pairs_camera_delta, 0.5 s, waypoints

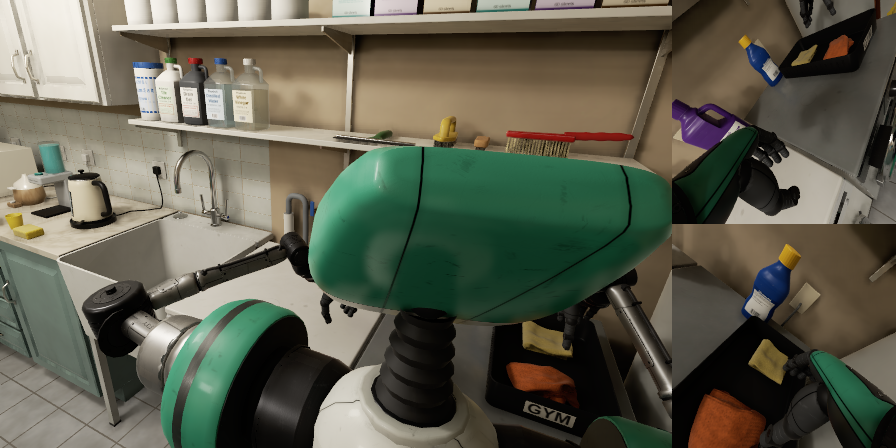R 514 236 820, -3 92 38, 46 -33 83, 90, tips 15 -6 125, 21 99 126, 4 99 126, -12 100 122, -28 99 105. L 7 217 878, -2 92 38, -84 19 -50, 42, tips 15 -18 124, 21 -76 125, 4 -75 125, -12 -76 122, -28 -77 110. Base. Camera 1510, 3 -93 -37

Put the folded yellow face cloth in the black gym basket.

R: position x=-41 y=+27 z=-144 rotation rx=-0.3 ry=-0.9 rz=-0.1 grip=-1 thumb thumb_x=+0 thumb_y=-1 thumb_z=+0 middle middle_x=+0 middle_y=+0 middle_z=+0 ring ring_x=+0 ring_y=+0 ring_z=+0 little little_x=+0 little_y=+1 little_z=+0 | L: position x=+0 y=+0 z=+0 thumb thumb_x=+0 thumb_y=+0 thumb_z=+0 middle middle_x=+0 middle_y=+0 middle_z=+0 ring ring_x=+0 ring_y=+0 ring_z=+0 little little_x=+1 little_y=+0 little_z=+0 | base forward=+0 left=+0 turn_left=+0.0
